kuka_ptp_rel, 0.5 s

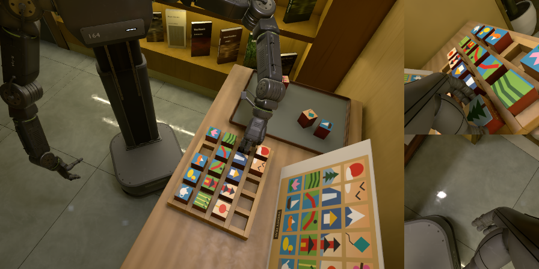R joints 5 32 -57 28 107 -33 10, 179 -331 549, -40 68 -61, 43 -45 -78, 81, tips 13 -10 103, 18 89 104, 3 90 105, -11 90 102, -24 88 86. L joints 60 65 -82 86 101 -38 -36, 531 321 922, 0 0 -100, -71 71 0, 39, tips 13 -13 105, 20 -65 106, 5 -65 105, -9 -36 47, -18 -35 43. Torso joints 816. Base. Camera 888 -24 1608, -53 25 -81, 37 93 4

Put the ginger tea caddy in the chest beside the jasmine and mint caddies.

R: PTP_REL {A1 0.10, A2 -0.01, A3 -0.09, A4 -0.02, A5 -0.07, A6 -0.07, A7 0.15}
L: PTP_REL {A1 -0.65, A2 -0.25, A3 0.20, A4 -0.47, A5 0.31, A6 0.67, A7 -0.67}
L: GRIP(37.9)
L: SET_thumb({thumb_x -1.0, thumb_y 18.2, thumb_z 3.0})
L: SET_index({index_x 0.5, index_y -9.0, index_z 1.0})
L: SET_middle({middle_x 0.6, middle_y -8.8, middle_z 2.0})
